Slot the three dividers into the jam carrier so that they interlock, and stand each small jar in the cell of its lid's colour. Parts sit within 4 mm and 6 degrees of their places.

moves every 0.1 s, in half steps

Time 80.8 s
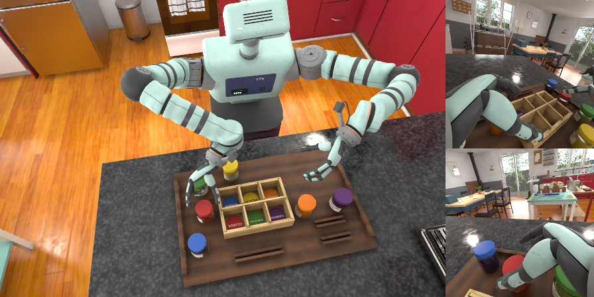C556 R477684329508562422400500490048t513498605i513580606m505536563e437630394 L549667349416554507508500600070t513502605i518420606m504420606e638662421

R497496504
hold
hold
R500516502498502500500t500501500i500498500
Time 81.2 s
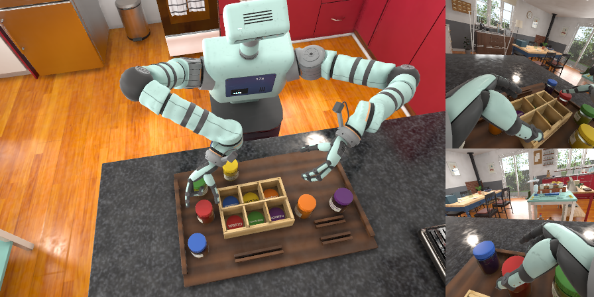C556 R477684329508562422400500490048t513498605i513580606m505536563e436629394 L549667349416554507508500600070t513502605i518420606m504420606e638662421

R500536502t500507500i500492500e516510486
R498538502t500510500i500489500e516508488
R498526502t500509500i500490500
R500512502t500508500i500490500
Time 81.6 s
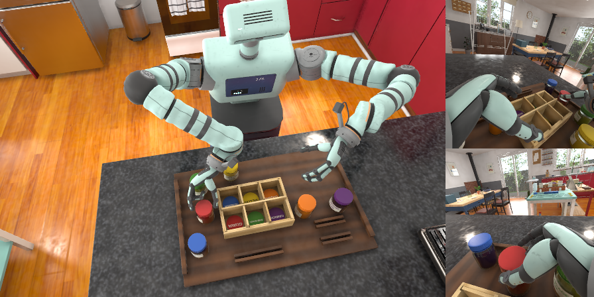C556 R477690329507561421400500491036t513505605i513572606m505536563e439631392 L549667349416554507508500600070t513502605i518420606m504420606e638662421

Rt500508500i500496500
Rt500504500i500500499
Rt500501499i500494499m500500499
Rt501507499i501487498m500500497
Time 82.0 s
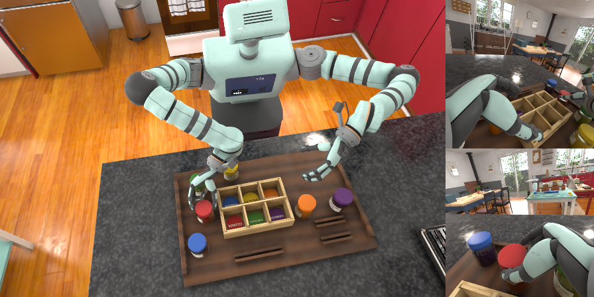C556 R477692329507561421400500491030t512510605i513569605m505536563e439631392 L549667349416554507508500600070t513502605i518420606m504420606e638662421

Rt501512499i502482498
R497494504t501513499i502485498m500500497
R499480504t501518498i501483497m500500497
R500464502i501484497
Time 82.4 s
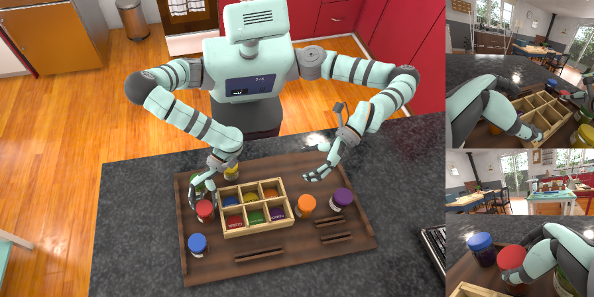C556 R477690329507562422400500491029t512508605i513564605m505537559e439631393 L549667349416554507508500600070t513502605i518420606m504420606e638662421

R500444502500496500500m500500497
R504430503500490500500
R519422497498484500500
R538422490498478500500m500500498
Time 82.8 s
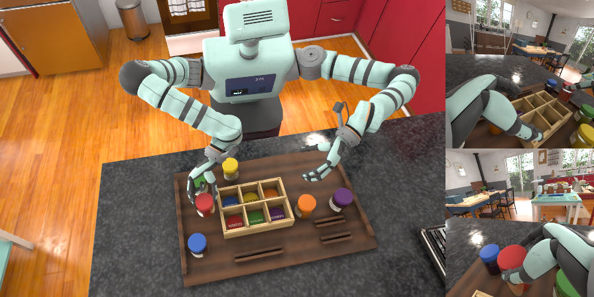C556 R479677329512561422401500484029t512509605i512565605m505537556e436626398 L549667349416554507508500600070t513502605i518420606m504420606e638662421

R557436484500476500500
R570456480500476500500
R568486480498476500500t503518498m500501498
R555512484498480498500
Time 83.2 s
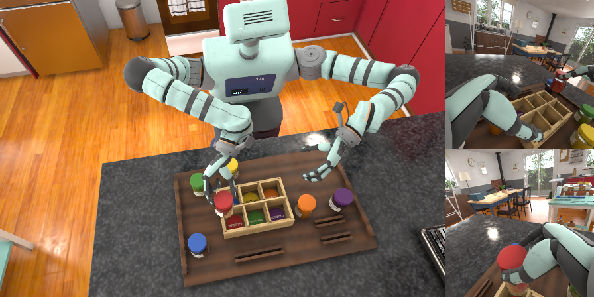C556 R494668324526562426406500467029t512509605i512565605m505537555e441624397 L549667349416554507508500600070t513502605i518420606m504420606e638662421

R534528491500484498500
R512530498500488500500
R502518502
hold
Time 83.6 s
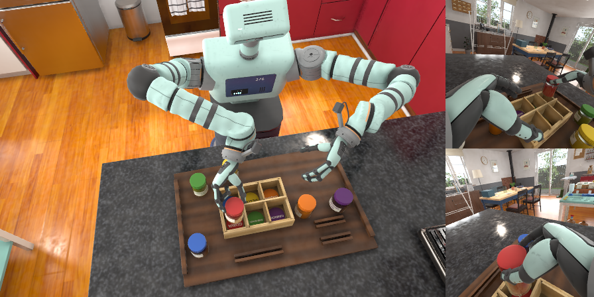C556 R499674322532562428409500459029t512509605i512565605m505538553e442628394 L549667349416554507508500600070t513502605i518420606m504420606e638662421

hold
hold
R496508501498500498500
R492520501
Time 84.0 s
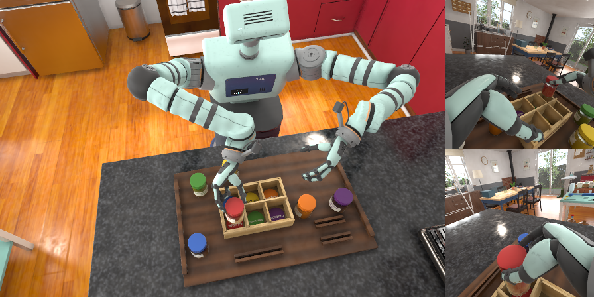C556 R499675322533561428409500459029t513509605i512565605m505538553e442628393 L549667349416554507508500600070t513502605i518420606m504420606e638662421

R494532501500500498500
R496542501
R497546504
R499542504
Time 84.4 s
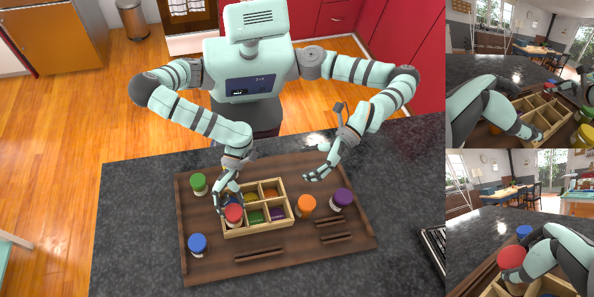C556 R498684322533561428409501459029t513509605i512565605m505538553e442632391 L549667349416554507508500600070t513502605i518420606m504420606e638662421

R499532504
R497520504
R498508502
hold
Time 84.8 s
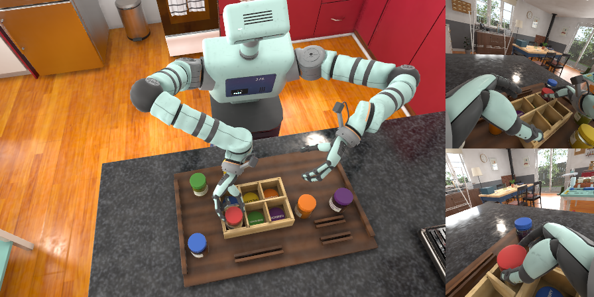C556 R498690322533561428409501459029t513509605i512565605m505538553e443635389 L549667349416554507508500600070t513502605i518420606m504420606e638662421

hold
Rt500518498i502483497m500500499
hold
Lt500501500i499498500m500505499
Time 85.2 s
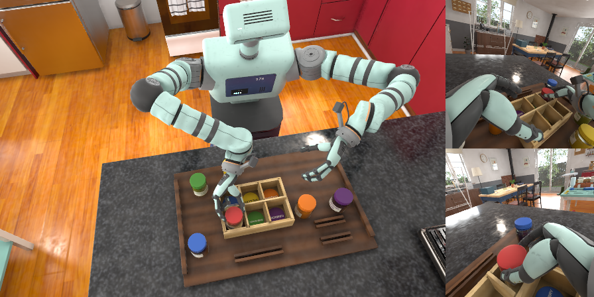C556 R498690322533561428409501459029t512509605i512565605m505538553e443635389 L549667349416554507508500600070t513502605i518420606m504420606e638662421

Lt500503500i498496500m500520493
Lt500506499i496493499m500538477
Lt500507498i496494498m501538464
Lm502524467
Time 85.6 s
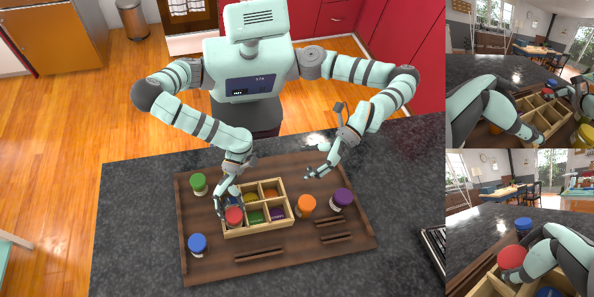C556 R498690322533561428409501459029t512509605i512565605m505538552e443635389 L549667349416554507508500600061t513507604i514413605m503455586e638662421

Lt500504499
Lt500502500
Lm500501495
Li500496499
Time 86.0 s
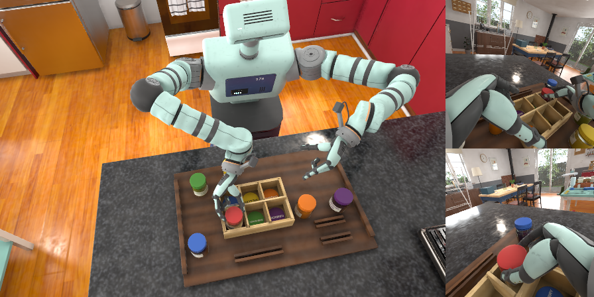C556 R498690322533561428409501459029t512509605i512565605m505538552e443635389 L549667349416554507508500600059t512511603i513415605m505463565e638662421

hold
Rt501514499i501487498 Lt500497501i499503500
R500500502t500505500i500496500 Lt500495502
Rt500499500i500501500 Li500505501
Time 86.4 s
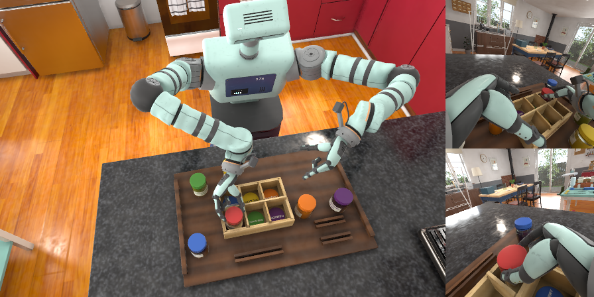C556 R498690322533561428409501459030t512509605i512565605m505538552e443635389 L549667349416554507508500600055t513509604i512418606m505464563e638662421

R498500502t500499500i500501500 Lt500496501i500502500
R498498502t500498500i500502500 L495498503i500497500
Rt500498500i500502500 L483498507t500490502i500503501m500500498
R498490502t500495500i500507500m500500502 L466500511t500497500i500498499m500499500
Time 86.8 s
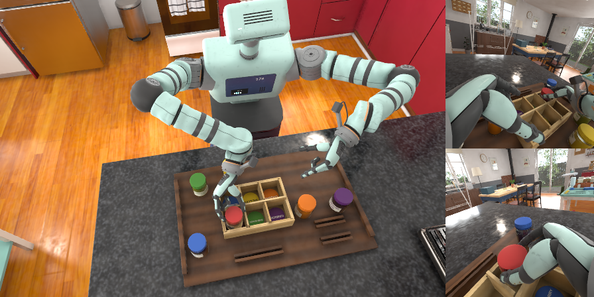C556 R498690322533561428409501459033t512506605i512567606m505538552e443635389 L548667349416554507508500600049t513504605i513420607m505464562e637662420

R498474502t500490500i500512500m500499505 L445502516500502498500t500493501i500503500m500500499
R494458499500496500500i500512500m500498506 L428502521498504498500t500487501i500511501m500500498
R474448486500486500500t501495500m500499506 L415506526498504498500t500502499i500497499m500500501
R450450468500474500500i501503500m500500505 L409510529500504498500t500496500i500504500m501500500
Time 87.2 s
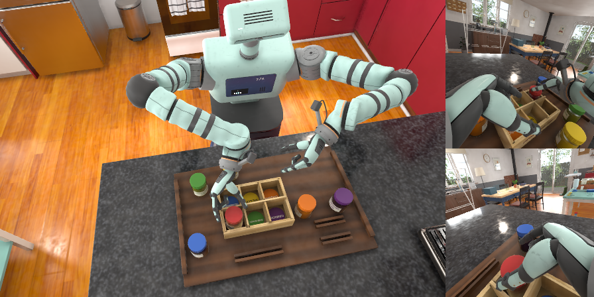C556 R496683321536561430411501455048t512497605i512580606m505536558e438633392 L534669353417555509510500599036t513494606i513427607m505464561e632661414

R428464453500466500500t501501500m500501504 L405512528500504498500t500508498i500492498m500500502e453492452
R415484445498462500500 L405516526500504498500t500498500i500502500m500500499e447494451
R415498445498464500500 L407520526500504498500t500506499i500494499m500500501
R425510450498468502500 L413524527498504500500
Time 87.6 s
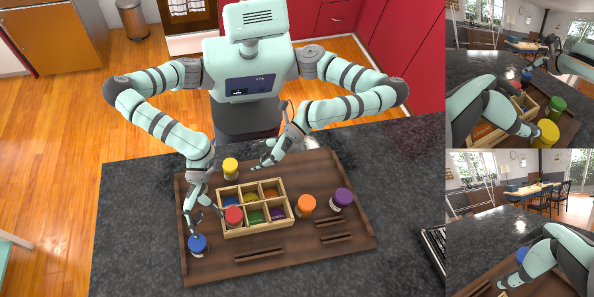C556 R480679310553562442426501433048t513498605i513580606m505537562e418640398 L513673359418557511513499599042t513498605i513423606m505464562e621659403

R447520464498474502500 L425532525498504500500i500496499m500500501
R469524479500482500500 L440536519500504500500
R489514492500490500500 L461536514
R498502500 L482532509500502500500
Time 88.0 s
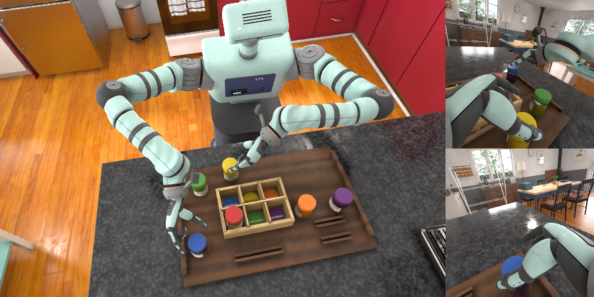C556 R472684304561562450437500423048t513498605i513580606m505537562e412645400 L499681363419557513516499599048t513502605i513420605m505464563e611664396

L495516505
hold
L502498502
hold
hold
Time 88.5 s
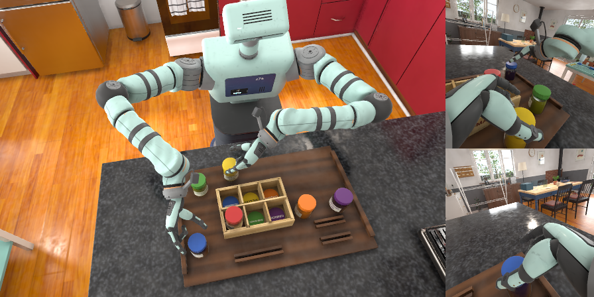C556 R472684304561562450437500423048t513498605i513580606m505537562e412645400 L498684363419557514517500599048t513502605i513419605m505464563e610665395

hold
R504496503 L504496503
R506496503 L506496503
hold
hold
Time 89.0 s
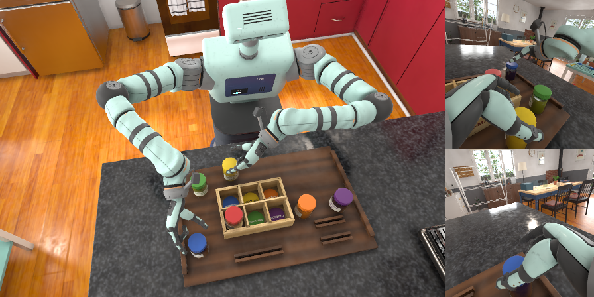C556 R473684304561562450437500423048t513498605i513580606m505537562e413645400 L499684363419557514517500599048t513502605i513419605m505464563e610665396

hold
L500516502t500495500i500506500
L499534504t500489500i500512500
L501536504498500500500t500489500i500512500
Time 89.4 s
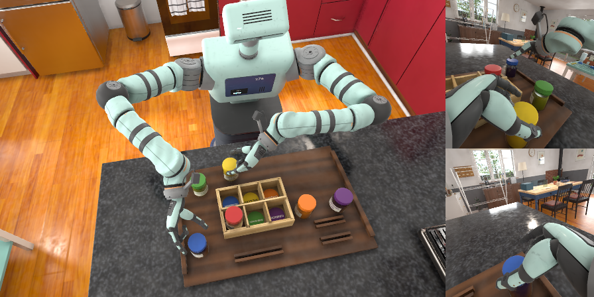C556 R472684304561562450437500423048t513498605i513580606m505537562e413645400 L498689363419557514517500599038t513496605i513427605m505464563e610668395

L502528502t500490500i500512500
L501514504t500491500i500505500
L501502504t500502500i500502500
Lt500498500i501506500m500500499
Lt500492499i501513498m500500497
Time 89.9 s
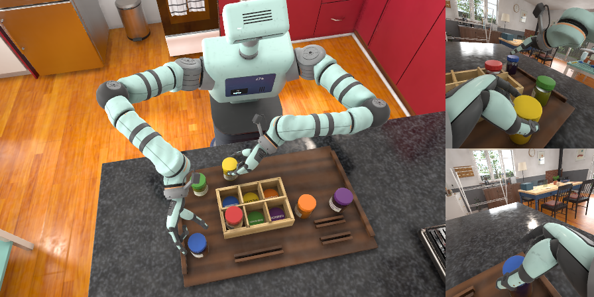C556 R473684304561562450437500423048t513498605i513580606m505537562e413645400 L499692363419557513517500599031t513492605i513433605m505464562e611671395

Lt500485498i501517497
Lt501485498i501515497m500500497
Lt501482498i502517497m500500497
hold
L500488502m500500497
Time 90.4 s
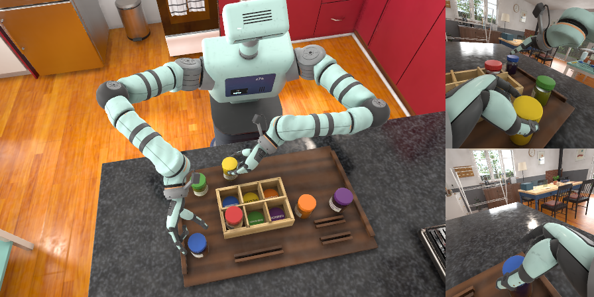C556 R473684304561562450437500423048t513498605i513580606m505537562e413645400 L499692363419557514517500599029t513491605i513435605m505463558e610671395

L500472502i501517497
L504454499500498500500
L509436493m500500498
L519428481500496500500
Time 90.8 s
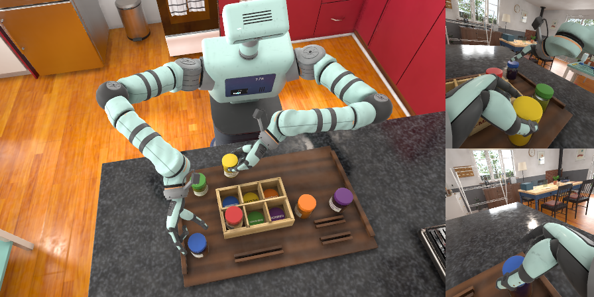C556 R472684304561562450437500423048t513498605i513580606m505537562e413645400 L499685362419558513516500599029t512491605i512435605m505463556e610665396

L530426462500494500500
L541436445500494500500m500499498
L546448436
L548468436498496502500
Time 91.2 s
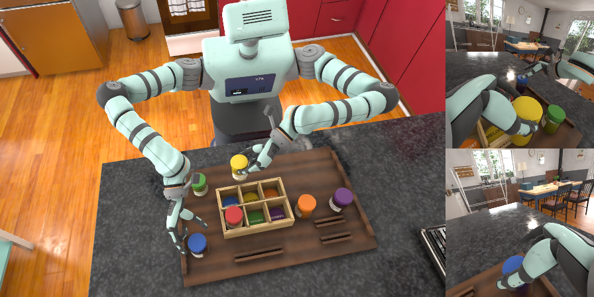C556 R472684304561562450437500423048t513498605i513580606m505537562e413645400 L507670350419558510512500599029t512491605i512435605m505463553e613658398

L543494442498494502500
L533514456500494500500
L520526477
L507524493
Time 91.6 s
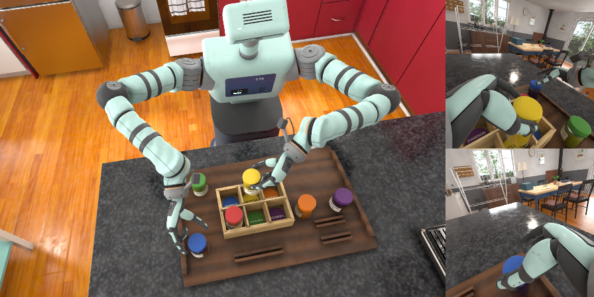C556 R473684304561562450437500423048t513498605i513580606m505537562e413645400 L514673340419557508509500600029t512491605i512435605m505462553e614661399

L502510500
hold
hold
hold
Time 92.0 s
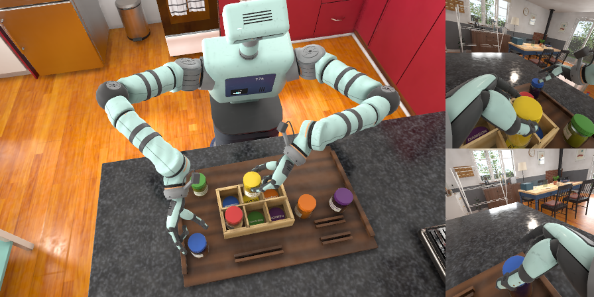C556 R473684304561562450437500423048t513498605i513580606m505537562e413645400 L514674340419557507509500600029t512491605i512435605m505462553e615662399

hold
hold
L499496504
hold
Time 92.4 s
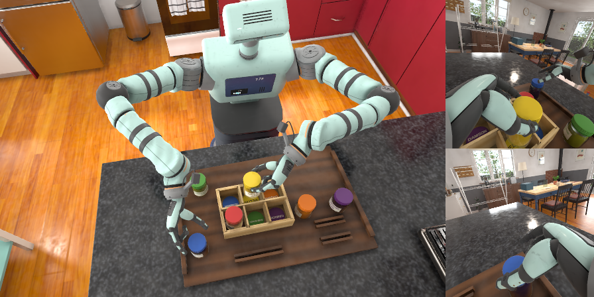C556 R473684304561562450437500423048t513498605i513580606m505537562e413645400 L514674340419558507509500600029t512491605i512435605m505462553e615662399

hold
L501496504
hold
L502502502
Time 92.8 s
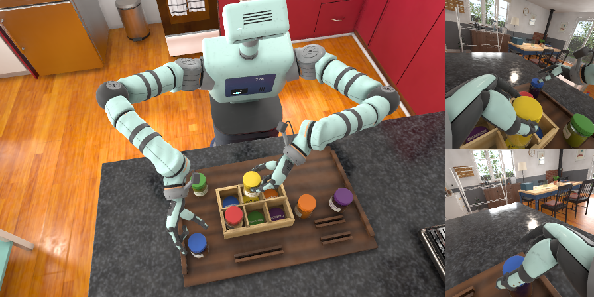C556 R473684304561562450437500423048t513498605i513580606m505537562e413645400 L514674340419558507509500600029t512491605i512435605m505462553e615662399

L502512498499500504500
L502524498
L502538500
L502544502
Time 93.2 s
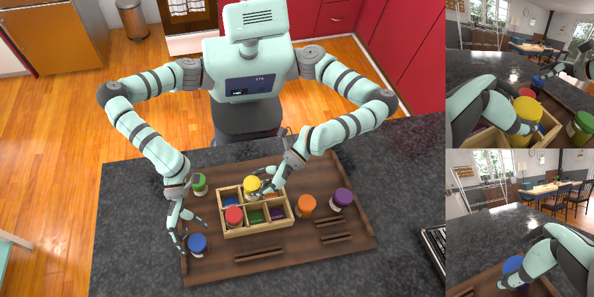C556 R473684304561562450437500423048t513498605i513580606m505537562e413645400 L514680339418556507509500600029t512491605i512435605m505462553e615666398

L501544504
L501536504
L501526504
L501514504
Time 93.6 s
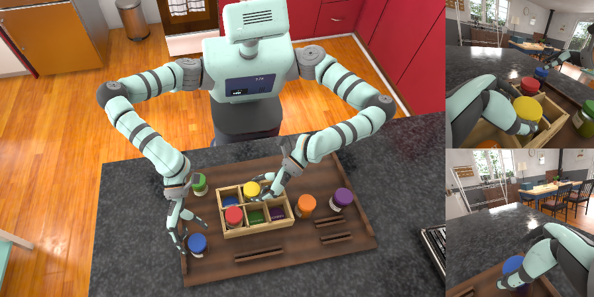C556 R473684304561562450437500423048t513498605i513580606m505537562e413645400 L514689339418556507509500600029t512491605i512435605m505462553e616671398

Lt503482498
hold
hold
R499516504t500504500i500496500 L500498502t501491499i501509499
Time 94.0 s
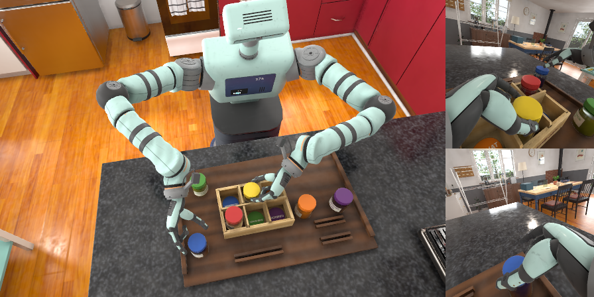C556 R473684304561562450437500423048t513498605i513580606m505537562e413645400 L514690339418556507509500600029t513491605i512435605m505462553e616671398

R497532506t500510500i500490500 Lt499500500i500501500
R499532504t500510500i500490500 Lt499501500i500499500
R500526502t500509499i500490499 Lt499501500i500498500
R502514502t500508499i500491499 L502496502t500501500i500498500
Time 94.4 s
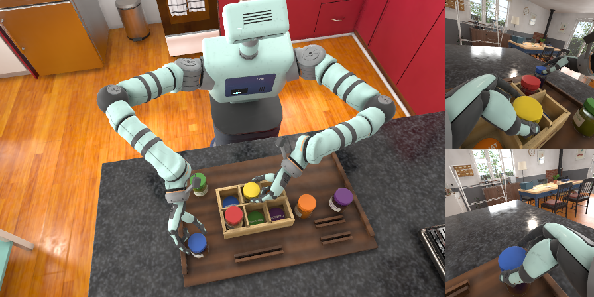C556 R472691304561562450437500423033t513508605i513570606m505537562e412648399 L514690339418556507509500600032t512493605i512434605m505462553e616671398

Rt500508500i500496500 L502492502t500502500i500497500
Rt500499500i500499500 L501476504t500508500i500490500m500501503e498482500
Rt500504500i501492500m500500499 L504462503500498500500t500511500i500487500m500501506
Rt500510499i501485498m500500497 L523454497502496500500t500508500m500502506
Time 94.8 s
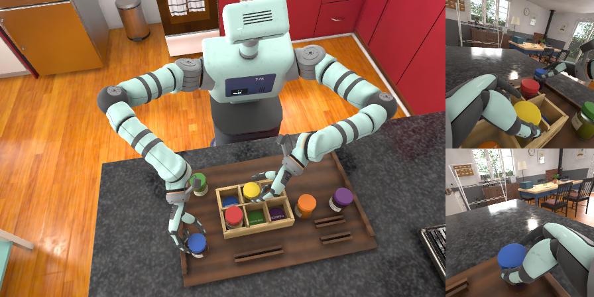C556 R472692304561562450437500423030t513509605i513568605m505537562e412649398 L515686339418556507509500600043t512499605i512425606m505463555e616668399

Rt500515498i501482497 L548452491500492500500t501503500i501494500m500500505
Ri501484497m500500497 L575462487500490500500m500500504
Rt500518498i501483497m500500497 L591478483500488500500t500499500
Ri502483497 L598490480500488498500
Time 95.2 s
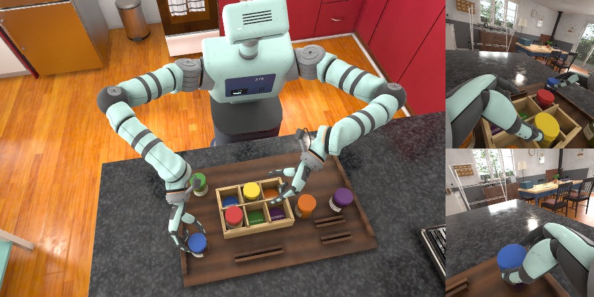C556 R472692304561562450437500423028t513510605i513565605m505537558e412649398 L529679336417556501501500600049t513503605i513419606m505464561e624664405

Rm500500497 L596498480500488498500m500500501
Rt501517497 L590508481500488498500
L577514483500490500500
Rm500500498 L554520490500492500500
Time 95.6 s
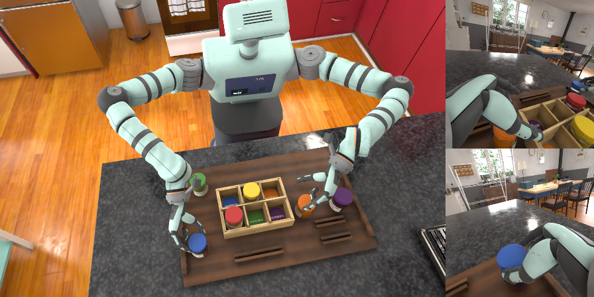C556 R472692304561562450437500423028t513510605i513566605m505537556e412649398 L547680331418557495494499600048t513502605i513419606m505464562e632665412

L533522495500494498500
L514512500
Rm500501498 L504502503
hold
hold
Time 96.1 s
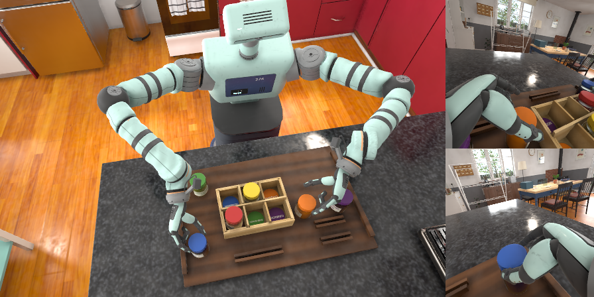C556 R472692304561562450437500423029t513510604i513566605m505538553e412649398 L554684330419557492490499600048t513502605i513419606m505464562e634667414

hold
hold
R497496504
L498496502
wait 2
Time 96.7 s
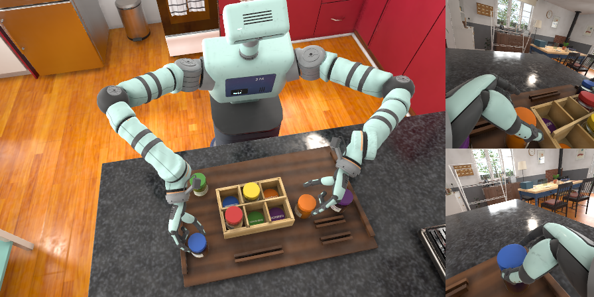C556 R472692304561562450437500423029t513510604i513566605m505538553e412649399 L553684330419557492490499600048t513502605i513419606m505464562e633667414

R500496502
R500494502
R500480502
R499460504
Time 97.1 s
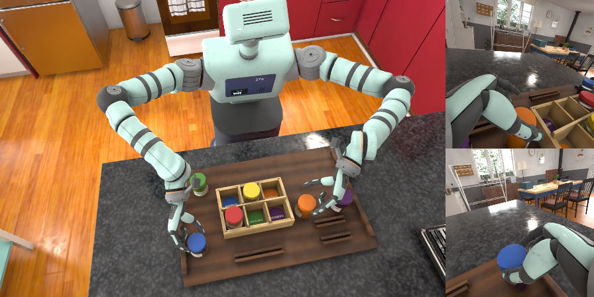C556 R472689304561562450437500423029t512510604i513566605m505538553e412648399 L553684329419557492490499600048t513502605i513419606m505464562e633667414

R501438506500498500500
R505422509500494500500e506468511
R513414520500490500500e504466517
R521412536498486500500e499470520
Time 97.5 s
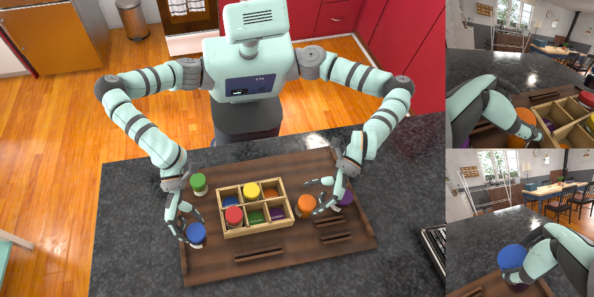C556 R474673307563562454441500419029t512510604i513566605m505538553e412642403 L553684330419557492490499600048t513502605i513419606m505464562e633666414

R533422551498484500500
R541434563500484498500
R548454572500484498500
R553472579500484500500
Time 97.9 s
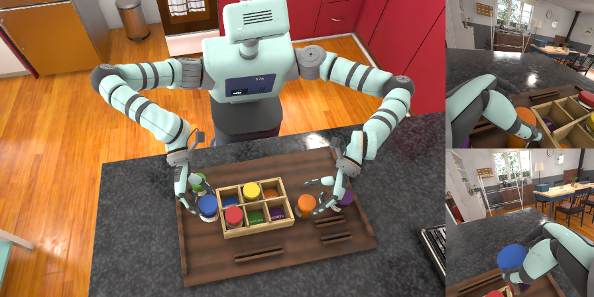C556 R484661321569561461451500413029t512510604i513566605m505538553e409637408 L553684330419557492490499600048t513502605i513419606m505464562e633667414

R553492579500484500500
R551514577502484500500
R541536563502484500500
R528552545500486500500t503517498
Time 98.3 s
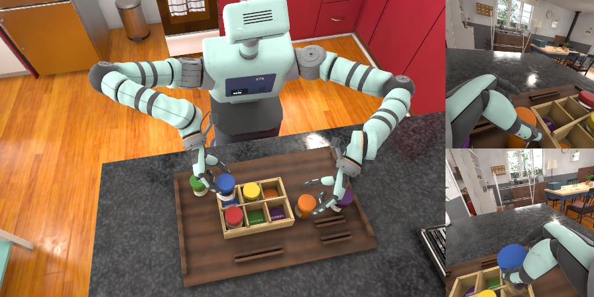C556 R494666336573562469461500408029t512510604i513566605m505538553e408637410 L553684330418557492490499600048t513502605i513419606m505464562e633667414

R516552525500490500500e499512492
R506540511500492500500
R503518507
hold
